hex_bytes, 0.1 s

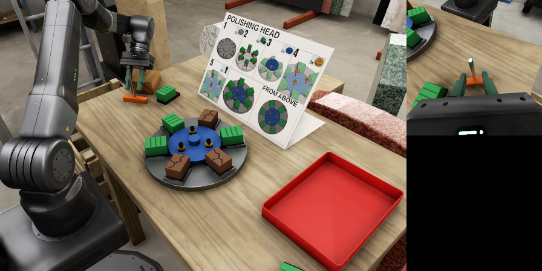R -286 571 984, -19 71 -68, -96 0 27, 34. Base. Camera 631, -4 64 77, 100 6 0

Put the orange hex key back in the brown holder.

800800800800800800FFF800800800
